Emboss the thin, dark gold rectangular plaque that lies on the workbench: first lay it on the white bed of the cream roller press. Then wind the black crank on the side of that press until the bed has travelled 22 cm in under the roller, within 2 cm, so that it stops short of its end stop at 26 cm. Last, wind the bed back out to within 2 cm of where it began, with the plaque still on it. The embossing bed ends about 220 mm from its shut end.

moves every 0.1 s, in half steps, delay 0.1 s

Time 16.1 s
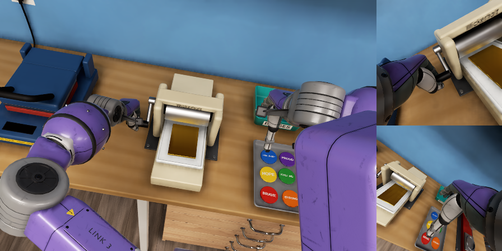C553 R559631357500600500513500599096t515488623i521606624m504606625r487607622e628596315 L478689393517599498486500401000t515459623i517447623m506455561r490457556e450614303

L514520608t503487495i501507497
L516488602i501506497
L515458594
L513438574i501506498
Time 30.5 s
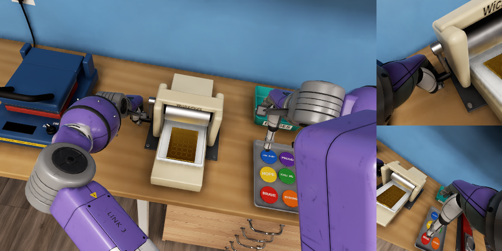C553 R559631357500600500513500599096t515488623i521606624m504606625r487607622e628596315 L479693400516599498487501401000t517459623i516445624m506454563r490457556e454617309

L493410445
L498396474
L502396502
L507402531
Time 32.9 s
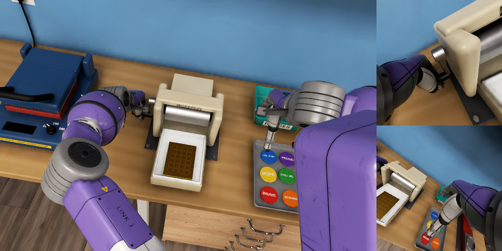C553 R559631357500600500513500599096t515488623i521606624m504606625r487607622e628596315 L481695408517599498486500401000t517459623i517445624m506454563r490457556e461620316

hold
L496500498t501493498i501507498
Lt500499500i500501500m500500501
L494498495t500501500i500499500m500500501
L494496497t500501500i500499500
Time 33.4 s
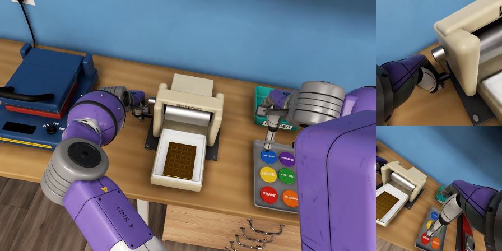C553 R559631357500600500513500599096t515488623i521606624m504606625r487607622e628596315 L480695408517599498486500401000t516460624i516444625m506454563r490457556e461620316

L494494497t500502499i500499499
L496494500t500502499i500499499m500500499
L498494498t499511500i499492500m500501503r500501503
L498492500t499517501i499484500r500501505
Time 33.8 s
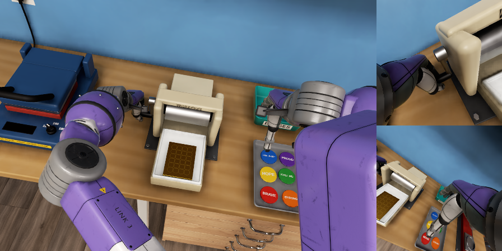C553 R559631357500600500513500599096t515488623i521606624m504606625r487607622e628596315 L480694408517599498487501401001t516463623i516440624m506454563r490457556e460620316

L498482500t499521501i499476500m500502507r500501505
L496474500i499484500m500500504r500501506
L492458499i500494500m500500506r500501505
L486446497i500502501m500501505r500501504
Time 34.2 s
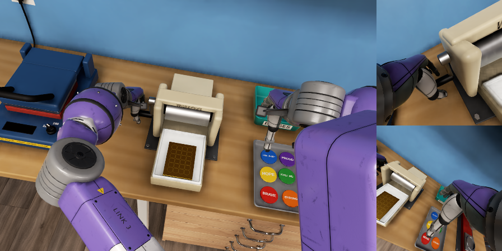C553 R559631357500600500513500599096t515488623i521606624m504606625r487607622e628596315 L479690408517599499487501401031t515483624i515418625m506456570r490459562e459618315

L479430488m500501504
L470426477t500501500r500500501
L467430471r500500501e475466464
L467440469
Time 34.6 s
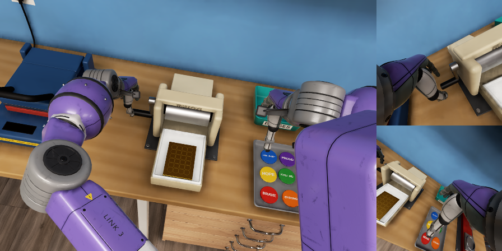C553 R559631357500600500513500599096t515488623i521606624m504606625r487607622e628596315 L474675404517599499487501401032t515485624i515421626m506457574r490460565e456613310

L472452473
L478464478
L487482489
hold
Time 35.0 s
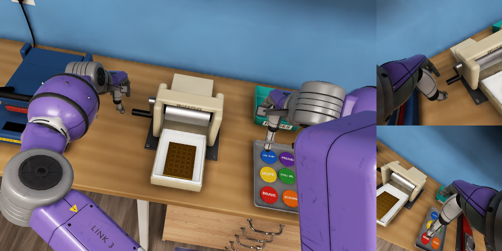C553 R559631357500600500513500599096t515488623i521606624m504606625r487607622e628596315 L469666399517599499487501401032t515486624i515421626m506456574r490460566e451609303

L500500500
hold
hold
hold
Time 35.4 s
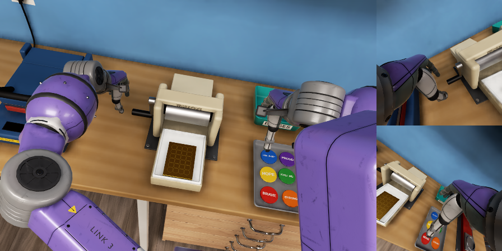C553 R559631357500600500513500599096t515488623i521606624m504606625r487607622e628596315 L469666399517599499487501401032t515486624i515421626m506456574r490460566e451609303

hold
hold
hold
hold
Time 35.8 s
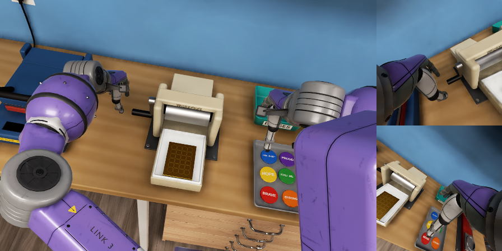C553 R559631357500600500513500599096t515488623i521606624m504606625r487607622e628596315 L469666399517599498487501401032t515486624i515421626m506456574r490460566e451609303

done
